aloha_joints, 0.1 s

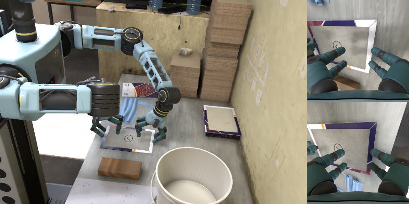R joints 90 -8 -114 111 -117 79 126, 298 80 789, 34 0 -94, -94 1 -34, 54, tips 19 -35 121, 19 35 123, -19 34 122, -19 -35 122. L joints 90 18 -114 74 -68 79 50, 449 80 788, -33 0 -94, 94 -1 -33, 54, tips 19 35 121, 19 -34 122, -19 -34 122, -19 34 122. Torso joints 640. Base. Camera 517 -799 1528, -5 84 -54, 99 10 6
[1.563, 0.306, -1.988, 1.299, -1.178, 1.372, 0.880, 0.48, 0.019, 0.035, 0.121, 0.019, -0.034, 0.122, -0.019, -0.034, 0.122, -0.019, 0.034, 0.122, 1.572, -0.132, -1.992, 1.941, -2.033, 1.376, 2.203, 0.48, 0.019, -0.035, 0.121, 0.019, 0.035, 0.123, -0.019, 0.034, 0.122, -0.019, -0.035, 0.122, 0.640, 0.000, 0.000, 0.000]

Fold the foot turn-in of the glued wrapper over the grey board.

[1.692, 0.412, -1.974, 1.502, -1.209, 1.363, 0.976, 0.99, 0.019, 0.066, 0.131, 0.019, -0.062, 0.132, -0.019, -0.062, 0.132, -0.019, 0.062, 0.132, 1.634, -0.016, -1.856, 2.003, -1.863, 1.399, 2.076, 0.96, 0.019, -0.062, 0.131, 0.019, 0.062, 0.132, -0.019, 0.062, 0.132, -0.019, -0.062, 0.131, 0.640, 0.000, 0.000, 0.000]
